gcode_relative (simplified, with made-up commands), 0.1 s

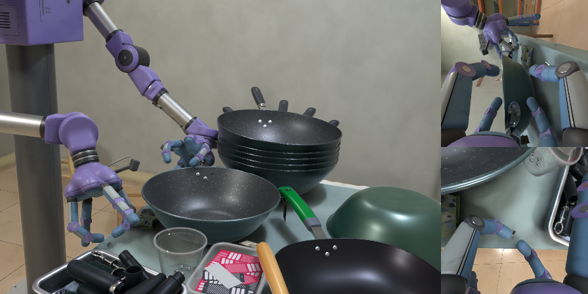R 492 -507 19, 43 -35 -83, -63 -78 0, 20, tips 0 -20 162, 144 0 159, 0 20 162, -146 0 158. L 579 -194 82, -8 -99 -14, -70 15 -70, 87, tips 0 54 179, 53 0 178, 0 -53 178, -53 0 178. Camera 869 -1341 521, -15 95 -29, 98 17 5

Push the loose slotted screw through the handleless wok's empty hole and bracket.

T1 G91 G1 X0.2 Y0.3 Z-3.4 A0.1 B0.1 C-0.4 S19.9
T2 G91 G1 X0.0 Y0.1 Z0.0 A0.0 B0.0 C0.0 S87.5
